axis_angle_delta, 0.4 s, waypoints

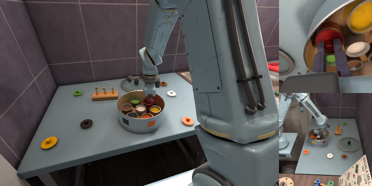R 486 4 63, 0 0 -100, -95 31 0, 14. Camera 17 188 402, 81 -24 -53, -28 -96 0

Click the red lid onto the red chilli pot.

position: 0.0 0.0 -1.7; gripper: 0.0
